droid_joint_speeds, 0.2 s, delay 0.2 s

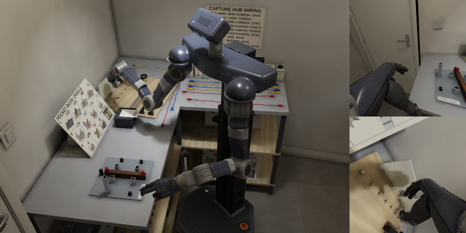R joints 61 41 21 71 -24 -60 -40, 187 -797 156, -50 -35 -80, 59 -81 -2, 38, tips 15 20 124, 24 73 125, 7 73 125, -10 40 66, -22 39 60. L joints 52 17 -36 105 56 -74 -8, 502 174 198, 15 -58 -80, -95 15 -28, 96, tips 15 12 123, 23 -106 124, 6 -106 125, -10 -40 66, -21 -39 60. Torso joints 637. Base. Camera 925 1011 1260, -44 -67 -60, -82 57 -5

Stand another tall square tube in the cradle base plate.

[0.47, 0.43, -0.01, -0.82, -0.01, 0.50, -0.21, 0.60, 0.000, 0.000, 0.000, 0.000, 0.000, 0.000, 0.000, 0.000, 0.000, 0.000, 0.000, 0.000, 0.000, 0.000, 0.000, 0.00, 0.00, 0.00, 0.00, 0.00, 0.00, 0.00, 0.00, 0.000, 0.000, 0.000, 0.000, 0.000, 0.000, 0.000, 0.000, 0.000, 0.000, 0.000, 0.000, 0.000, 0.000, 0.000, 0.000, 0.000, 0.000, 0.00]
